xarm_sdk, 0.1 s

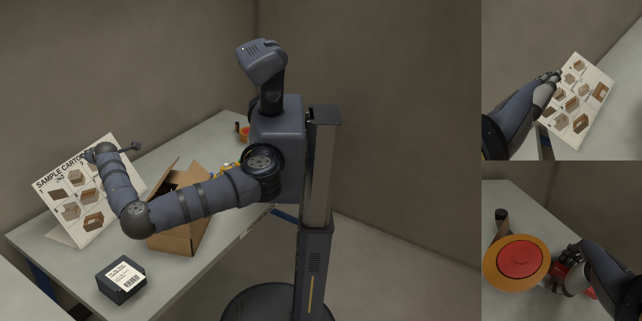R 95 -793 35, 20 -6 -98, -29 -96 0, 50, tips 15 14 125, 21 79 126, 4 80 125, -12 80 122, -27 83 109. L 622 -4 309, 17 -22 -96, -60 75 -28, 29, tips 56 -104 74, 27 -144 97, 4 -153 102, -17 -145 98, -40 -122 86. Base. Camera 33 1109 1088, 9 -84 -54, -100 -9 -2
right.set_servo_cartesian([95.4, -793.0, 35.0, -179.9, -11.9, -16.6])
right.set_gripper_position(444)
right.move_thumb(15.0, 14.3, 124.5)
right.move_index(20.9, 79.4, 125.5)
right.move_middle(3.9, 79.5, 125.3)
right.move_ring(-12.4, 80.0, 121.5)
right.move_little(-27.1, 82.6, 109.4)
left.set_servo_cartesian([621.5, -4.3, 309.1, -164.0, 0.0, -141.7])
left.set_gripper_position(261)
left.move_thumb(55.6, -103.8, 74.0)
left.move_index(26.7, -143.6, 96.8)
left.move_middle(4.1, -153.0, 102.0)
left.move_ring(-17.3, -144.5, 97.5)
left.move_little(-39.8, -122.4, 85.6)
base.move(0.0, 0.0, 0.0)

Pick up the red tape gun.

right.set_servo_cartesian([95.3, -792.8, 35.1, -179.9, -11.9, -16.6])
right.set_gripper_position(375)
right.move_thumb(15.0, 18.3, 124.5)
right.move_index(20.9, 74.4, 125.5)
right.move_middle(3.9, 74.5, 125.3)
right.move_ring(-12.4, 75.0, 121.6)
right.move_little(-27.9, 79.4, 109.4)
left.set_servo_cartesian([621.5, -4.2, 309.2, -164.0, 0.0, -141.7])
left.set_gripper_position(262)
left.move_index(26.6, -143.3, 97.0)
left.move_middle(4.0, -153.0, 102.0)
left.move_ring(-17.3, -143.9, 98.3)
left.move_little(-39.6, -122.5, 85.5)
